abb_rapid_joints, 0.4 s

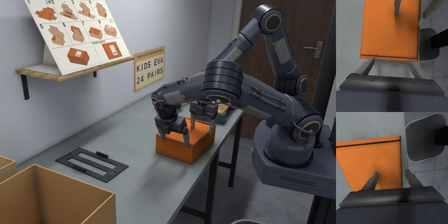R joints -58 52 -36 106 15 40 121, 397 2 98, 2 -1 -100, -98 21 -2, 76. L joints 35 52 48 96 -39 57 -75, 474 141 98, -8 -41 -91, -98 22 -1, 100. Torso joints 491. Base. Camera 183 1115 613, 29 -88 -37, -94 -33 3
T_ROB_R: MoveAbsJ [-58.4,51.7,-36.0,105.8,15.2,40.1,120.8], vmax, fine, tool0;
T_ROB_R: g_MoveTo 76.0;
T_ROB_L: MoveAbsJ [35.2,51.5,48.3,96.1,-38.9,56.5,-74.8], vmax, fine, tool0;
T_ROB_L: g_MoveTo 99.9;
Set_torso [491.4];
Set_base [0.0,0.0,0.0];

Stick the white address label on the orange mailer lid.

T_ROB_R: MoveAbsJ [-64.0,44.2,-42.9,111.2,10.0,37.7,120.8], vmax, fine, tool0;
T_ROB_R: g_MoveTo 36.0;
T_ROB_L: MoveAbsJ [34.5,52.3,47.2,96.3,-40.0,55.8,-74.2], vmax, fine, tool0;
T_ROB_L: g_MoveTo 100.2;
Set_torso [490.2];
Set_base [-0.1,-0.1,0.0];
